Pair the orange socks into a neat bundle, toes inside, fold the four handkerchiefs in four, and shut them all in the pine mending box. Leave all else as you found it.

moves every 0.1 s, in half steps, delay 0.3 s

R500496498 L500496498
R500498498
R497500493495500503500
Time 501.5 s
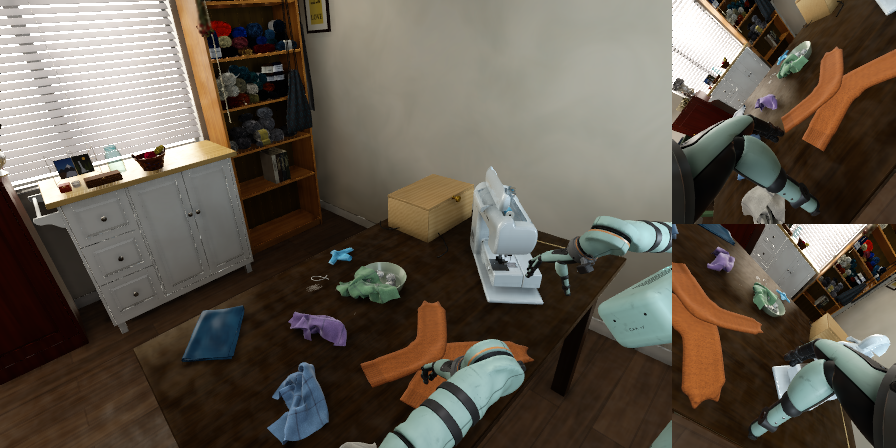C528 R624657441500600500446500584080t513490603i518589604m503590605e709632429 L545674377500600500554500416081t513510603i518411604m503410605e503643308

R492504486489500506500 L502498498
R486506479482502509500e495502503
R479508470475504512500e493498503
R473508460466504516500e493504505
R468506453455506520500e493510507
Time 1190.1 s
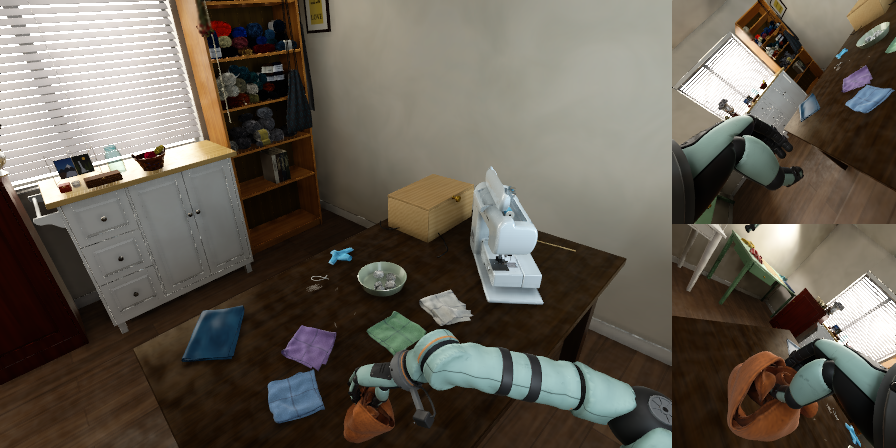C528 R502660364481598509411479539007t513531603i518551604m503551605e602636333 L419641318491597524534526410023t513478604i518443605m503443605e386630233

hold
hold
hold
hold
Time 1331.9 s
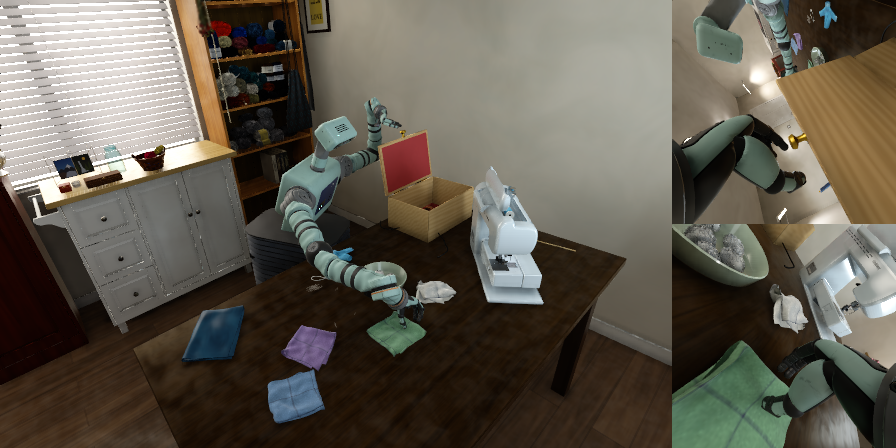C528 R542709467508599489580500560037t513515604i518564605m503565605e473667509 L564611686582537457542511590022t513485604i513437605m505463562e538662750

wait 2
R497498504
R498502502
R498502502
R497502504
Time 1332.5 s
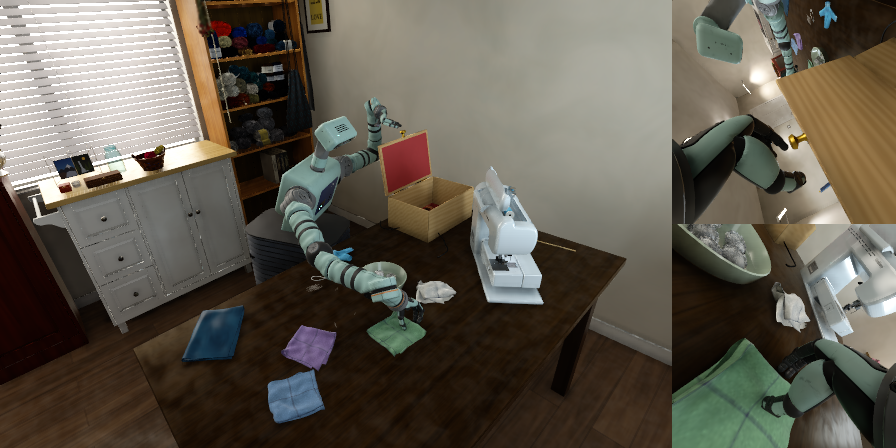C528 R542710467508599489580500560037t513515604i518564605m503565605e473668509 L564611686582536457542511590022t513485604i513437605m505463562e538662750

R498502502
hold
Rt500499500
Ri500501500
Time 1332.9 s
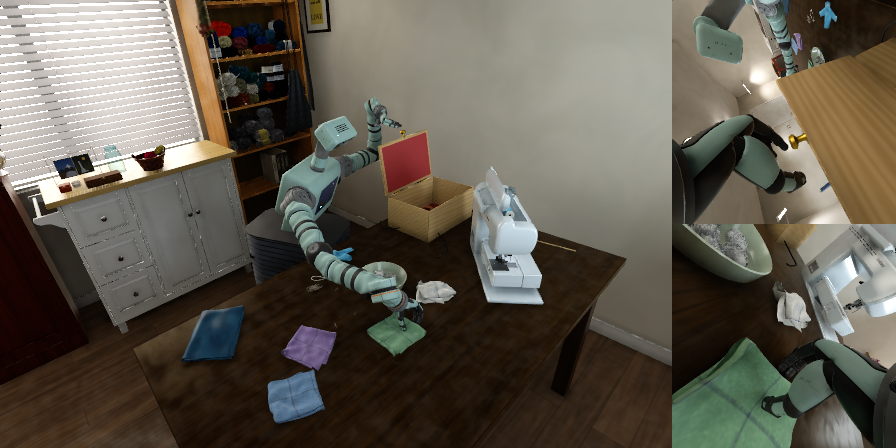C528 R542711467508599489580500560037t513514604i518564605m503565605e473668510 L564611686582536457543511590022t513485604i513437605m505463562e538662750

R498502502
hold
Rt500505500i500495500m500495500
hold
Rm500495500
Rt500504500i500495500m500495500
Rt500504500i500495500m500495500
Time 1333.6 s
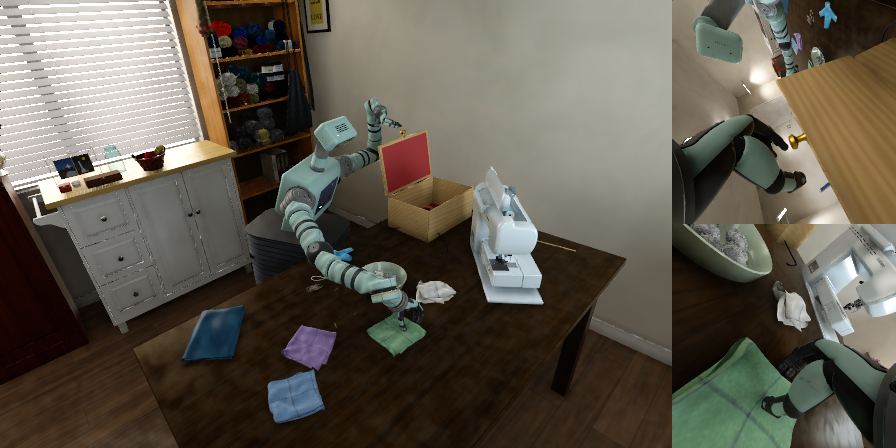C528 R542711467508599489580500560037t513514604i518564605m503564605e474668510 L564611686582536457542511590022t513485604i513437605m505463562e538662750

Ri500495500m500495500
Rt501504500i500495500m500495500
Rt501505500i500494500m500495500
R498504502i500494500m500495500
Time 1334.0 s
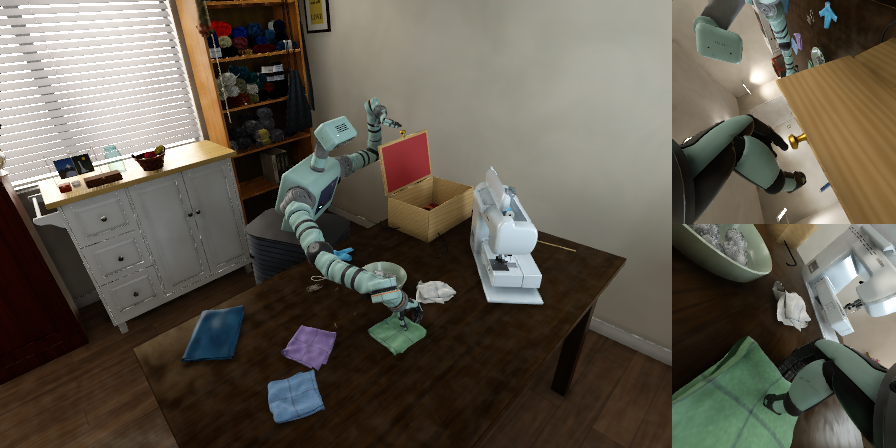C528 R542711467508599489580500560027t512518604i518559605m503557605e474668510 L564611686582536457542511590022t513485604i513437605m505463562e538662750

Rt501505500i500493500m500495500
Rt500505500i500493500m500495500
R496504501t500505500i500492499m500494500
Rt500506500i500491499m500494500
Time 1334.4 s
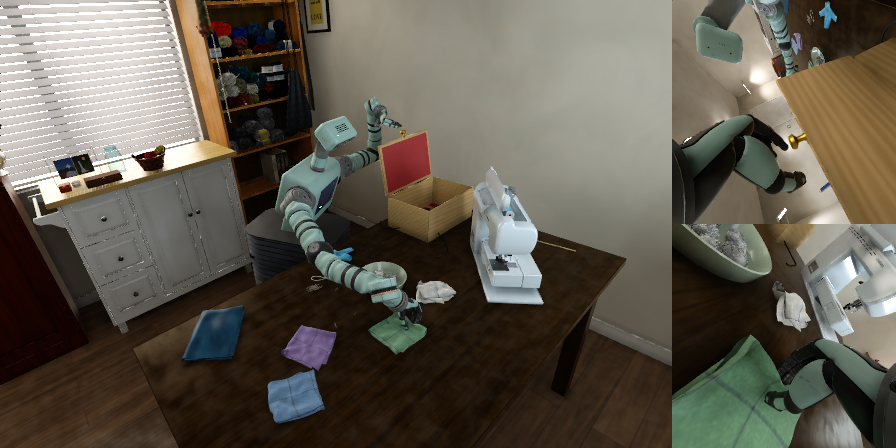C528 R542711467508599489580500560019t512521605i518554606m503551605e474668510 L564611686582536457542511590022t513485604i513437605m505463562e538662750

Rt500506500i500491499m500494500
Rt501506499i500492498m500493499
Rt501507500i500491498m500493499
Rt501504499i500495498m500497498
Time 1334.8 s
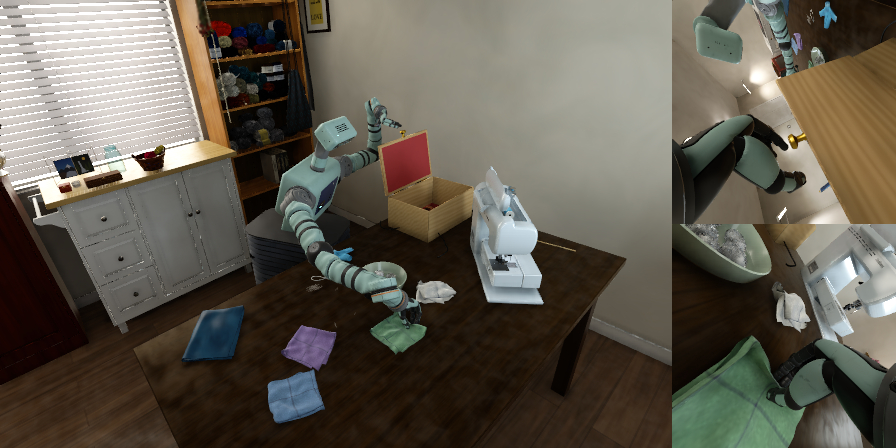C528 R542711468508599489580500560009t512526605i518549606m503546606e474668510 L565611686582536457542511590022t513485604i513437605m505463562e538662750

R496502499t502513496i499491497m501495497
R496504499t503522492i498485494m501492495
Rt504525489i498482492m501490495
hold
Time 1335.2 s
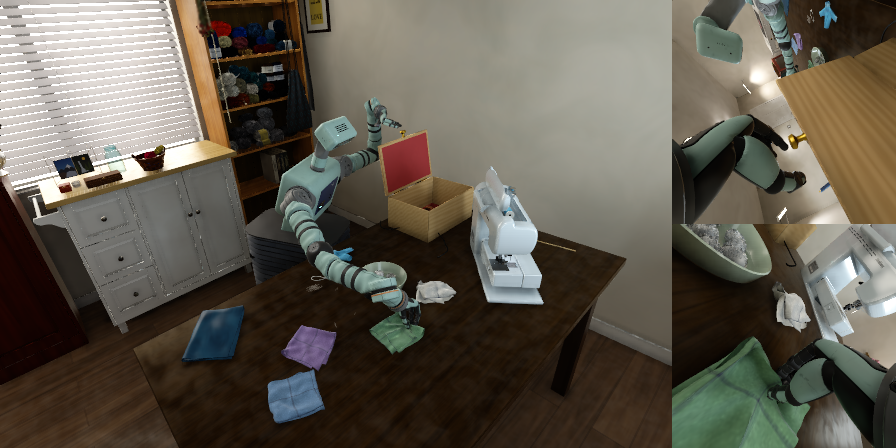C528 R542711468508599489580500560003t512528606i518544606m503542607e474668510 L564611686582536457542511590022t513485604i513437605m505463562e538662750

hold
R498504502
hold
hold
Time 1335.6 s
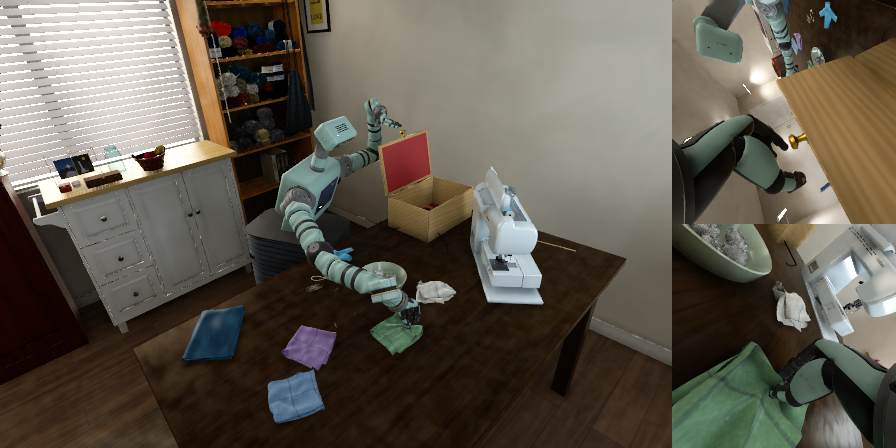C528 R542711467508599489580500560000t511529605i517541605m503541606e474668510 L564611686582536457543511590022t513485604i513437605m505463562e538662750

R498506502
hold
Rt504525490
R498504502
hold
hold
hold
hold
hold
R498506502
hold
R498504502
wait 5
R496488501
R496478501500498500500
R493470503
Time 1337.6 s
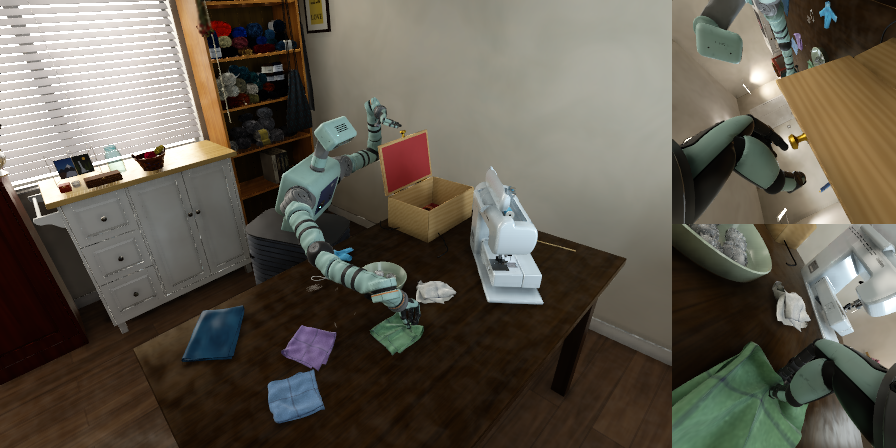C528 R542711467508599489580500560000t511529605i517542605m503542606e474668510 L564611686582536457542511590022t513485604i513437605m505463562e538662750

R491462504
R491458506500506500500
R490456510500512500500
R485456515500514498500
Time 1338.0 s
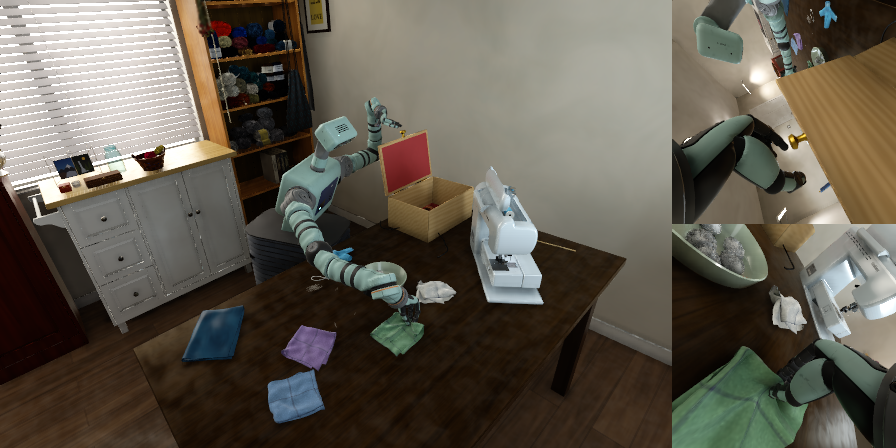C528 R542706467508599489579500561000t511529605i517541605m503542606e473667509 L565611685582537457543511590022t513485604i513437605m505463562e538662750

R482456519500514498500
R484456519502514500500
R486458518504516501500
R489462516504516501500
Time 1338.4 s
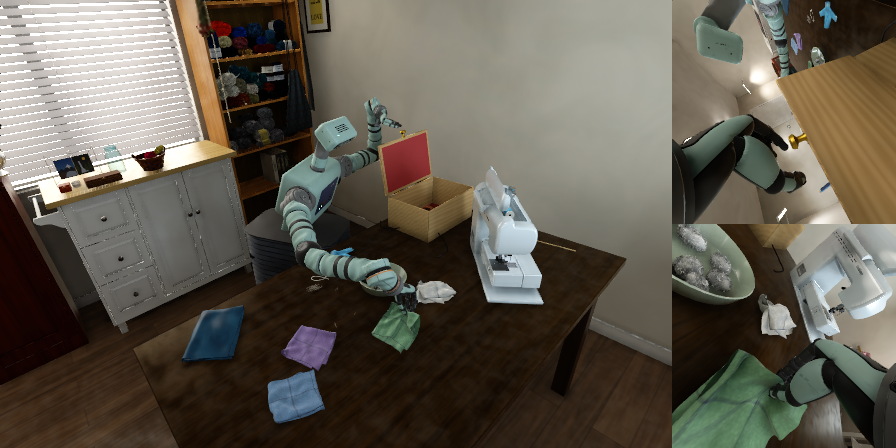C528 R539697470507599488584500554000t511529605i517541605m503542606e465665507 L564611686582536457543511590022t513485604i513437605m505463562e538662750

R491466515504516501500i499485493
R495466515504516501500
R495468515504514501500
R497472514504514501500
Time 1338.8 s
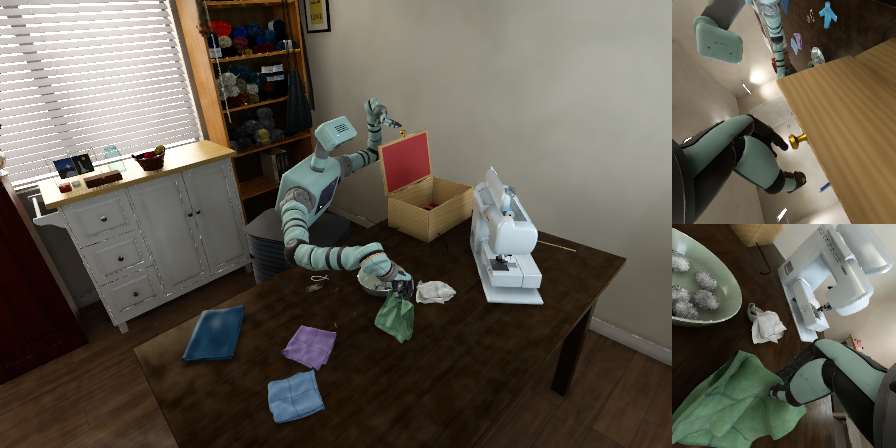C528 R537688473505599489590500543000t511529605i517541605m503542606e456661505 L564611686582536457543511590022t513485604i513437605m505463562e538662750

R497474514504514501500
R499476514504512501500
R502480513504512501500
R502482511504512501500
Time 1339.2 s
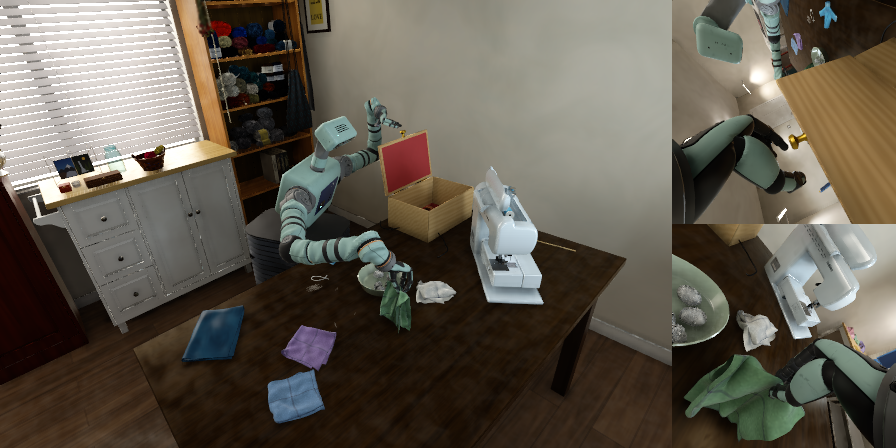C528 R537682476503600491595500532000t511529605i518540605m503542606e453658504 L564611686582536457542511590022t513485604i513437605m505463562e538662750

R500486508502510500500
R499490506
hold
hold
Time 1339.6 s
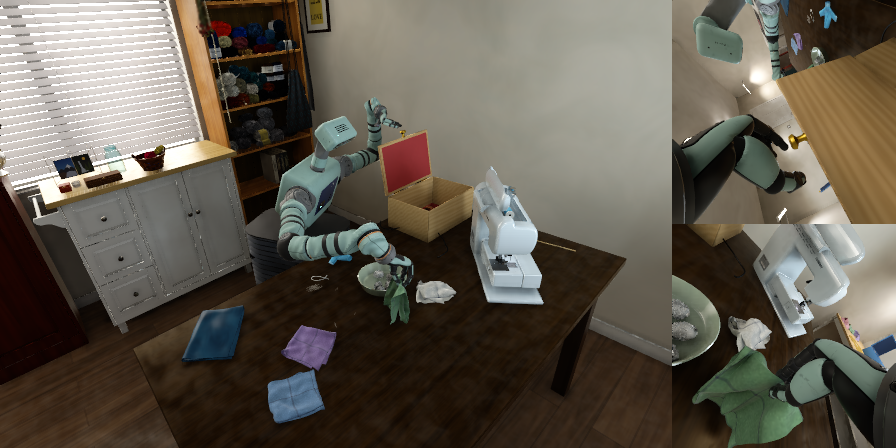C528 R537678479502600493597500523000t511529605i518540605m503542606e451655504 L564611686582536457542511590022t513485604i513437605m505463562e538662750

hold
hold
hold
hold
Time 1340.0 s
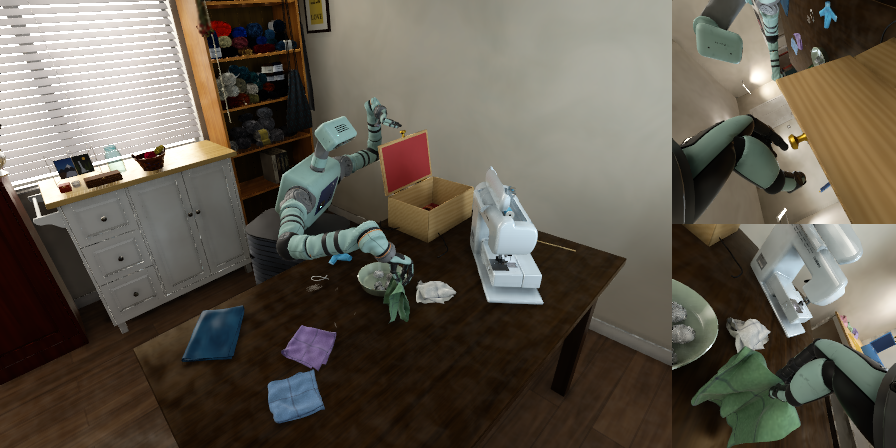C528 R537678479501600493597500522000t511529605i518540605m503542606e451654504 L564611686582536457542511590022t513485604i513437605m505463562e538662750

hold
hold
hold
hold
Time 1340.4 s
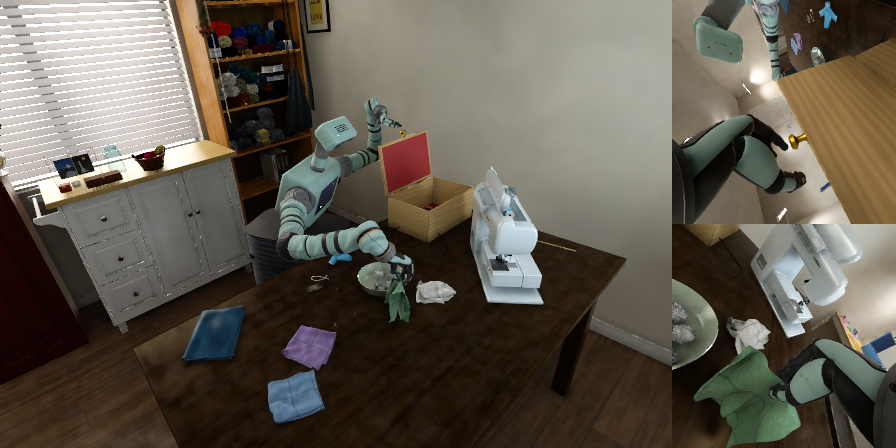C528 R537678479502600493597500522000t511529605i518540605m503542606e451654504 L564611686582536457542511590022t513485604i513437605m505463562e538662750

hold
hold
hold
hold
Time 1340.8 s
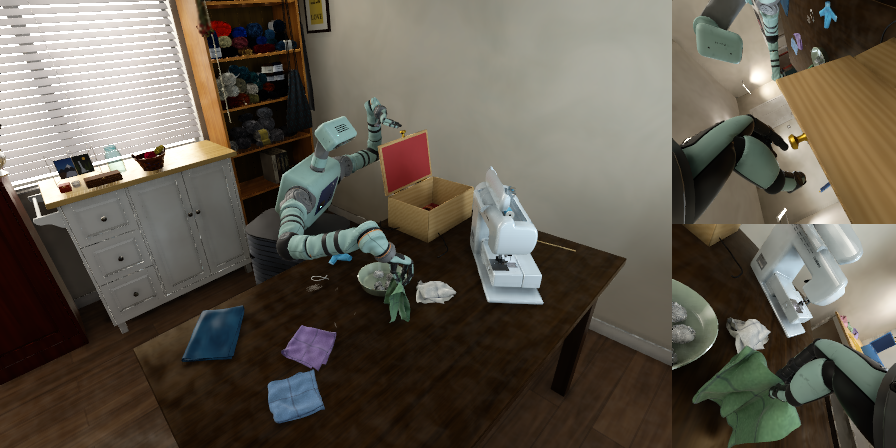C528 R537678479502600493597500522000t511529605i518540605m503542606e451654504 L564611686582536457542511590022t513485604i513437605m505463562e538662750

hold
hold
hold
hold
R504490511502508500500
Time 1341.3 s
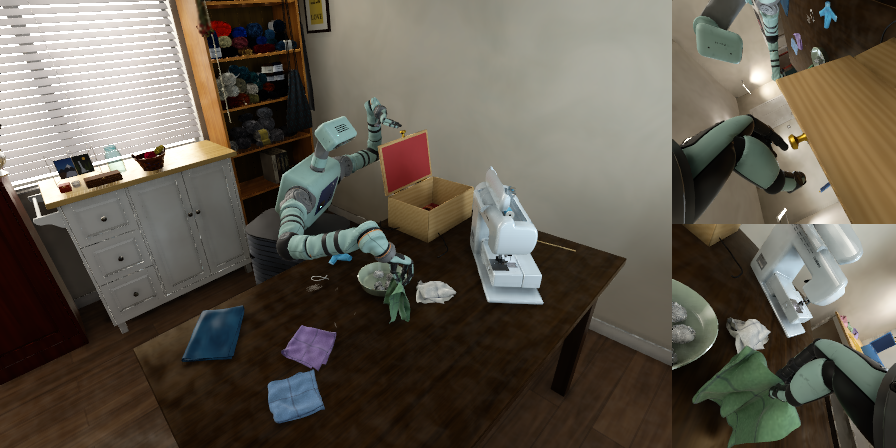C528 R537678479502600493597500522000t511529605i518540605m503542606e451654504 L564611686582536457542511590022t513485604i513437605m505463562e538662750

R508484522502514500500
R509478526502516500500
R511478529502518500500
R512478531502520498500
R514474533502520498500
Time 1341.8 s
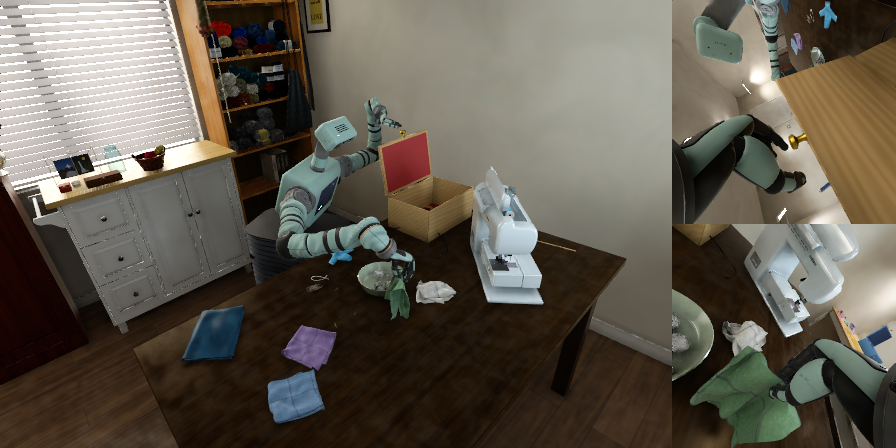C528 R539676482501600494599500515000t511529605i518540605m503542606e451653504 L564611685582537457542511590022t513485604i513437605m505463562e538662750

R516474536502520498500
R517474538504522499500
R516474542504524499500
R518472542502524498500
